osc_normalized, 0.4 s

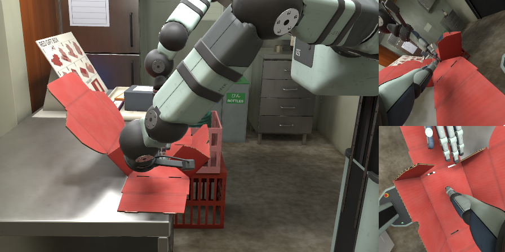R 402 -1 917, -74 -19 -65, 63 15 -76, 25, tips 46 87 62, 22 121 82, 4 128 87, -15 122 82. L 485 186 871, 2 -20 -98, -6 98 -20, 25, tips 47 -87 62, 22 -120 82, 5 -131 83, -15 -122 82. Base. Camera 426 907 1244, -3 -95 -31, -100 2 2

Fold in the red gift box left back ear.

[-0.001, 0.003, 0.000, 0.000, 0.000, 0.000, 0.33, 0.000, 0.000, 0.000, 0.000, 0.000, 0.000, 0.002, 0.014, -0.017, 0.000, 0.000, 0.000, -0.169, 0.500, -0.074, -0.086, -0.006, 0.034, 0.38, 0.000, 0.000, 0.000, 0.000, 0.000, 0.000, 0.000, 0.000, 0.000, 0.000, 0.000, 0.000, 0.000, 0.000, 0.000]
